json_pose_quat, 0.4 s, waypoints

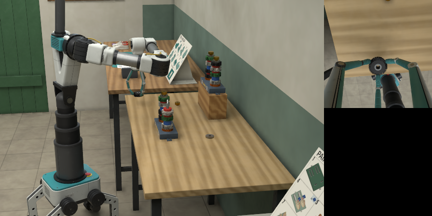R 419 -103 66, 0 0 -100, -87 -48 0, 50, tips 0 -31 198, 27 16 199, -27 16 199. Base. Camera -895 -2324 917, 52 78 -34, 83 -55 0
{"arm": {"position": [0.419, -0.103, 0.066], "rotation": [0.000, -0.862, 0.508, -0.001], "gripper": 0.050, "thumb": [0.000, -0.031, 0.198], "index": [0.027, 0.016, 0.199], "middle": [-0.027, 0.016, 0.199]}, "base": [0.000, 0.000, 0.000]}

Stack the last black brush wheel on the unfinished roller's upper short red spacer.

{"arm": {"position": [0.410, -0.241, 0.161], "rotation": [-0.001, -0.861, 0.508, 0.000], "gripper": 0.035, "thumb": [0.000, -0.013, 0.194], "index": [0.003, 0.001, 0.191], "middle": [-0.003, 0.001, 0.191]}}
